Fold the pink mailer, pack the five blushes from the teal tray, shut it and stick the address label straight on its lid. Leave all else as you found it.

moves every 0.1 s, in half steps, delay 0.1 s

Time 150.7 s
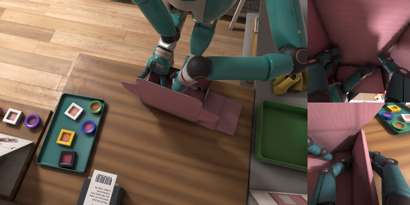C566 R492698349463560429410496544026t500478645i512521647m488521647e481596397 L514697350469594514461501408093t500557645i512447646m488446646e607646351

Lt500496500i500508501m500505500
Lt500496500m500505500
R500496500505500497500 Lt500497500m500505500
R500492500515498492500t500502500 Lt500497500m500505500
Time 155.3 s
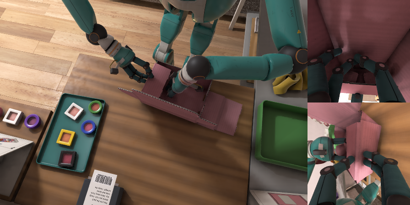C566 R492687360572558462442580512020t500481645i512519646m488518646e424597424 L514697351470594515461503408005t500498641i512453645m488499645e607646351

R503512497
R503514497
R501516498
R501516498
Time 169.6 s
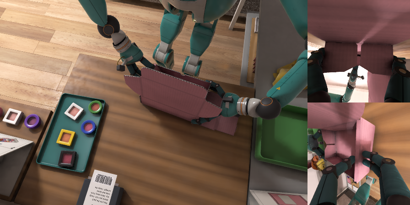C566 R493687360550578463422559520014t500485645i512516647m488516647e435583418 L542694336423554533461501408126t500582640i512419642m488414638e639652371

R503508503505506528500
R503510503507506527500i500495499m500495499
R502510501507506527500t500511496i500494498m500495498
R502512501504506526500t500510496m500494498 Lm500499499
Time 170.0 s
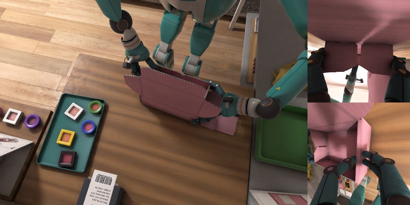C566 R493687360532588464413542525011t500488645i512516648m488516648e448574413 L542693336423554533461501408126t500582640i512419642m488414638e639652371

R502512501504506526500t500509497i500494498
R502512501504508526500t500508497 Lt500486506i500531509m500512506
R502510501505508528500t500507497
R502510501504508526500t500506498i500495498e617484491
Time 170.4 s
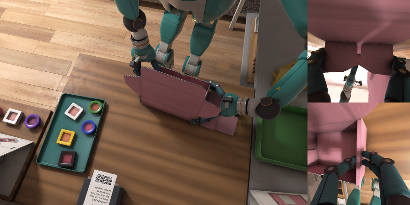C566 R494688359514593465408525530008t500489644i512514647m488514647e467567409 L542693336423554533461501408126t500582640i512419642m488416639e639652371

R502510500506506523500t500505498m500496499e611496497 Lm500507503
R502510500505506521500t500503499e559506495
R502510500504506516500e521510495
Rt500502499m500497499e505506497
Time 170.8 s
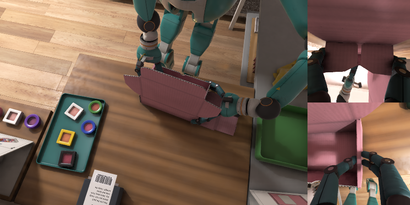C566 R494688359497595468407509535007t500489644i512513646m488513646e487565408 L542693336423554533461501408126t500583640i512420642m488418640e638652371

R500506502t500501499 Lm500507504
Rt500501499
Rt500501500i500498500m500498499
Rt500501500 Lt500486506i500529508m500509504
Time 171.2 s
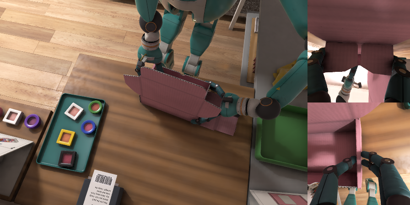C566 R494689359495595468407507536008t500488644i512513646m488513646e488565408 L542693336423554533461501408126t500583640i512420642m488417640e638652371

Rt500500501
Rt500501500m500499500
R502504500500500502500t500509497i500493498m500494498
Rt500517491i500487495m500488495e486508495
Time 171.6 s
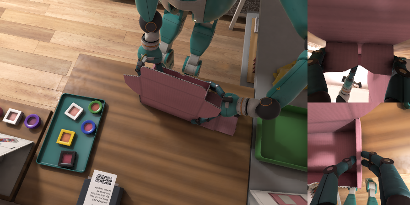C566 R494689359495595468407507536009t500486645i512512646m488513646e488565408 L542693336423554533461501408126t500583640i512420643m488418640e638652371

R502504500502500501500t500522489i500484493m500484493 Li500527508m500509504
R502506500t500519490i500484493m500484493e480508495
R502506501500500502500i500484493e486508495
R502510501501502504500e490510494 Lt500486506m500510505
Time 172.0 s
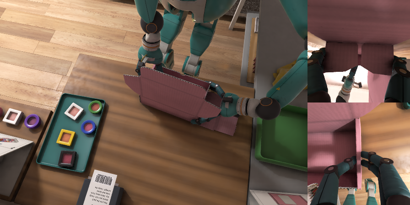C566 R494689359493595469407505536003t500490644i512511646m488511645e484566408 L542693336423554533461501408126t500584640i512420643m488418640e638652371

R504514499e490514492
R502516501501500504500e494516491
R502518501501500504500e498518490
R502522501503502503500e497522488 Li500525508m500511505
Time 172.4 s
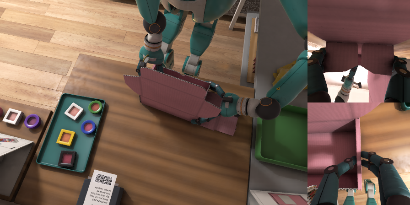C566 R494689359489594469407502537003t500491644i512511645m488511645e482568407 L542693336423554534461501408126t500584640i512420643m488418641e638652371

R502526501503502503500e493524487
R502528501503502503500e490526486
R502528501
hold
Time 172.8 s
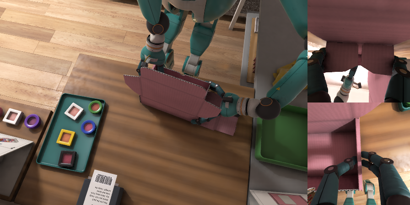C566 R494690359485594469408498539003t500491643i512511645m488511645e481569406 L542693336423554534460501408126t500584639i512421643m488419641e638652371

hold
Li500523507m500512505
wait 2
R500522502t500511495i500489497m500489497e490516492
R500514502t500503499i500497499m500497499e478514493
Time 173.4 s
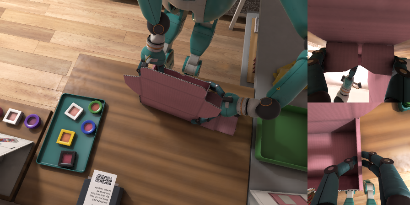C566 R494690359485594469408498539003t500491643i512511645m488511645e481570406 L542693336423554534460501408126t500584639i512421643m488419641e638652371

R500510500501498496500t500501500i500499500m500499500e474510496
R499506502499498494500t500501500i500499500m500499500e475506500 Lm500513505
R500506508494498491500e467506500
R502514518487496489500e448516499
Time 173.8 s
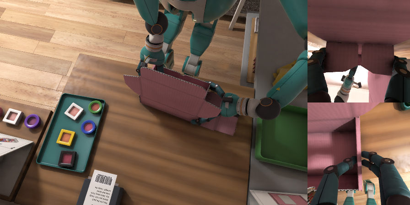C566 R494690359488594469407501538006t500490644i512513646m488513646e476571406 L542693336423554534460501408126t500584639i512421643m488420641e638652371

R506516523484492485500i500498499m500498499e432526501 Le505502503
R506516525483490484500t500503498
R508512525482490484500i500497499m500498499 Li500522507m500513506
R508512525482492486500t500504498m500497499
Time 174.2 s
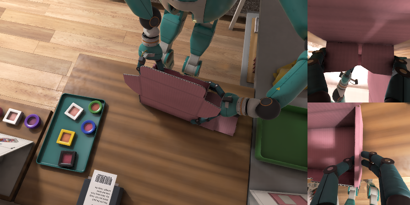C566 R495693364500591458406514531007t500489644i512513646m488513645e463575406 L542693336423554534460500408126t500584639i512421643m488420641e639652371

R506506515489496490500t500505498
R504502507497498495500 Li500521507m500515506
Rt500506497i500496498
Ri500495498m500496498
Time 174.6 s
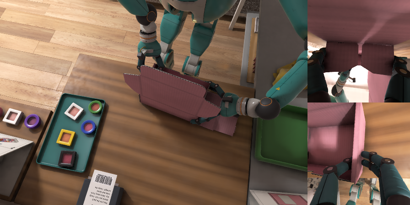C566 R496694366505587451406521527007t500489644i512513646m488513645e452582408 L542693336423554534460500408126t500584639i512421643m488419641e639653371

Rt500501500i500497499m500499500
Rt500508497i500492497m500493498
Rt500516492i500486494m500487495
Rt500519490i500484493m500485494
Rt500518491 Li500520506
Rt500517491i500485494
R503502503t500516492i500486495m500487495e490510502
R503506503m500488495e484518502
R503510503t500515492i500487495e484524500
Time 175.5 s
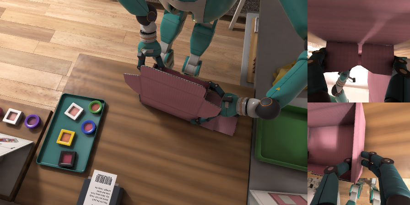C566 R496694366505587451406521528005t500490644i512512646m488512645e451582408 L542693336423554534460500408126t500584639i512421643m488420641e638652371

R501512504t500514493e489518499
R501510504i500488495m500489496e496510499
Rm500490496e498508499 Li500519506
hold
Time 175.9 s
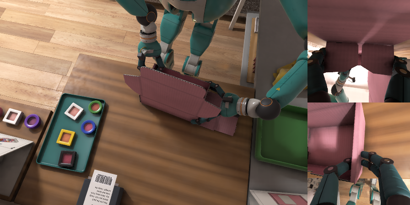C566 R496694366505587451406521527005t500490644i512512646m488511645e449584408 L542693336423554534460501408126t500584639i512421643m488420641e638652371

Lt500489505i500514505m500511505
Lt500496502i500505502m500504502
Lt500501500i500499500m500499500
Lt500502498i500498499m500499499
Lt500503497i500498498m500498498
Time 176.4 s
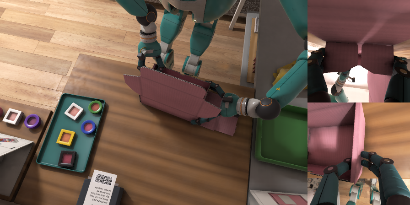C566 R496694366505587451406521527005t500490644i512512646m488511645e449584408 L542693336423554533461500408126t500586639i512418642m488416640e638652371

Lt500504497i500497497m500497498
Lt500510492i500487491m500488493
Lt500511492i500485490m500485492
Lt500507494i500490494m500490494
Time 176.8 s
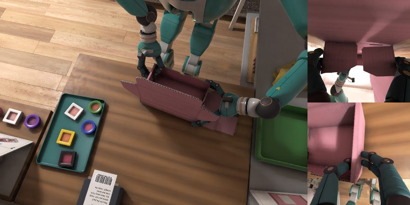C566 R496694366506587451406521527005t500490644i512511646m488511645e449584408 L542693336422554532462500408126t500594632i512410636m488408635e639652371

Lt500502499m500498499
Lt500499501i500498499m500502501
hold
L504500499
L520494491
L539484484
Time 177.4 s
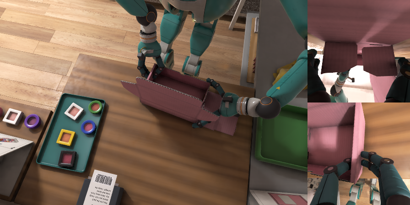C566 R496694366506587451406521527005t500490644i512511646m488511645e449584408 L542693336422554532462500408126t500597630i512403632m488404633e639652372

L557476481
L566468485497500497500
L562446499478498485500
L547432515461498477500
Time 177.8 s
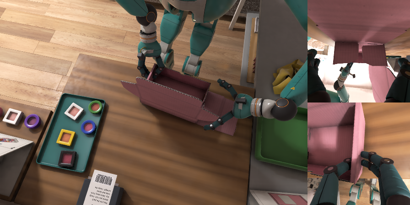C566 R496694366506587451406521527005t500490644i512511646m488511645e449584408 L554689332423555531462499408126t500597630i512403632m488404633e644647373

L525452516471500483500
L506484509
L500500500
Rt500516492i500489496 L500500498500500500500
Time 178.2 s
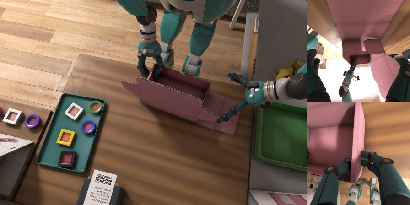C566 R496694366506587451406521527005t500490644i512511645m488511645e449584408 L560680335430569519462486408126t500597630i512403632m488404633e654631377

hold
hold
Lt500499501i500501501
Lt500487510i500511508m500510508
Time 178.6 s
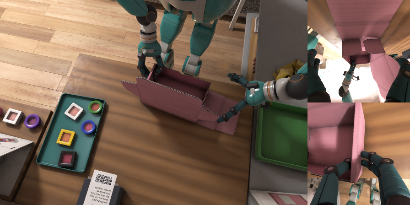C566 R496694366506587451406521527005t500490644i512511646m488511645e449584408 L560680335430569518462486408126t500597630i512403632m488404633e654631377

Lt500455523i500539521m500538521
Lt500423523i500563523m500563523
Lt500401504i500568515m500569515
Lt500405478i500555504m500555504
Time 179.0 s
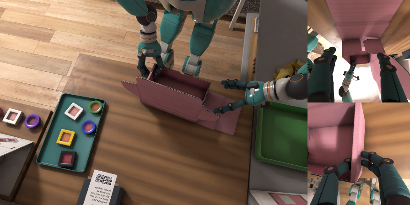C566 R496694366506587451406521527005t500490644i512511646m488511645e449584408 L560680335430569518462486408076t500540656i512448655m488448655e654631377

Lt500440477
Lt500473484i500509499m500509499
Lt500490494i500511496m500511496
Lt500498497i500516485m500517485
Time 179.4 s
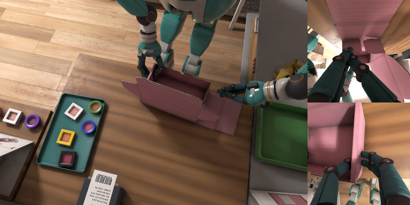C566 R496694366506587451406521527005t500490644i512511646m488511645e449584408 L560680335430569518462486408000t500479644i512477657m488477657e654631377

Lt500512501i500518465m500518465
Lt500520503i500509456m500509456
Lt500516502i500506465m500506465
Lt500517507i500500477m500500477
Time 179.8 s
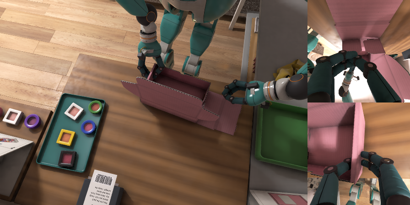C566 R496694366506587451406521527005t500490644i512511646m488511645e449584408 L560680335430569518462486408000t500476634i512487628m488487628e654631377

Lt500518512i500504485m500504485
Lt500519514i500504488m500503488
hold
Lt500531521i500502498m500502498
Lt500555527i500485517m500485517
Lt500580525i500458526m500458526
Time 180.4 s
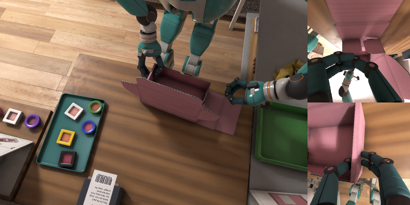C566 R496694366506587451406521527005t500490644i512511646m488511645e449584408 L560680335430569518462486408000t500474626i512484623m488484622e654631377

Lt500588519i500443521m500443521
Lt500570503i500454508m500453508
Lt500537492
Lt500517494i500491498m500491498
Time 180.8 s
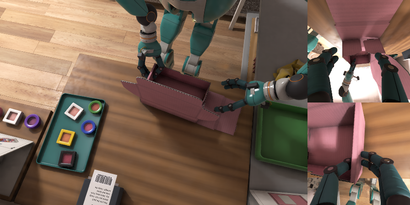C566 R496694366506587451406521527005t500490644i512511646m488511645e449584408 L560680335430569518462486408106t500558651i512435649m488435649e654631377

Lt500509497
L500500498498502499500t500499499i500502499m500502499
R500510502 L489494497482516492500t500488500i500511500m500512500
R500512502e489522499 L476486494461532485500i500511500
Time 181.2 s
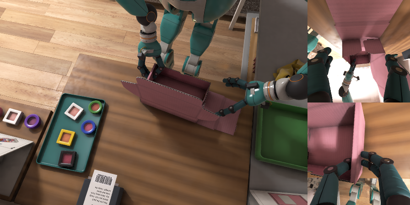C566 R496694366506587451406521527005t500490644i512511646m488511645e449584408 L560680334430569518462485409126t500574646i512428647m488428647e654631377

R500514502e484526500 L469482493450542482500t500489499i500511499m500511499
R500516502e484528500 L467484494449542480500t500493499i500511499m500511499
R500518502e489524499 L469484493449542480500t500494500i500511500m500511500
R500520502t500515493i500487495m500489496e495520497 L472488495449544480500t500495500i500512500m500513500
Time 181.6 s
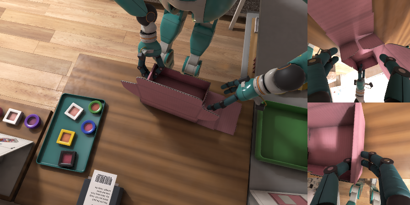C566 R496694366505587451406521527004t500490644i512511645m488511645e446587409 L555677333444582510436465431098t500559646i512444646m488444646e649627370

R500522502e499518496 L472490495451546479500t500494500i500513500m500513500
R500524502e500520494 L474494494455546476500t500492500i500512500m500512500
R500526502e499520494 L476502496459548475500t500491500i500512500m500512500
R501526504t500516492m500489496e499522494 L481506497459550475500t500491500i500512500m500512500
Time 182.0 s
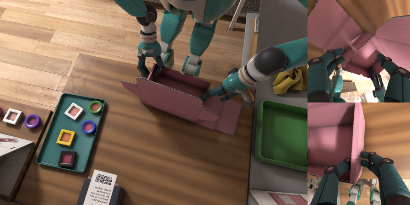C566 R496695366505587451406521527004t500489644i512511645m488511644e446588409 L549675332459591495413459471076t500552646i512458646m488459646e643627364

R502524501t500517491i500488495e497520497 L483506496461550475500t500491500i500510500m500506500
R502526501t500518491m500489496e500522494 L483514496462550472500t500491500i500505500m500505500
R503528503i500487496m500488497e500520494 L483514496462550472500t500489500i500503500m500504500
R503528503t500519490e500522494 L485516498464548472500t500488500i500502500
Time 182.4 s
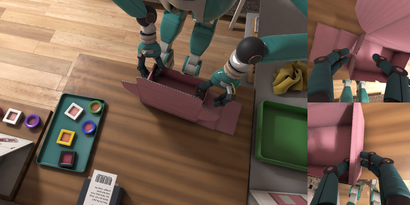C566 R496696366505587450406521527004t500489644i512510644m488510643e446589408 L546676331473594479404476516055t500541646i512470647m488469646e635628358

Ri500487496m500488497e500522494 L489506497475530482500t500496499i500506499m500504499
Lt500498500i500501500m500501500
L501502498500502500500t500495499i500503500m500503500
L501500496t500488498i500506499m500507499
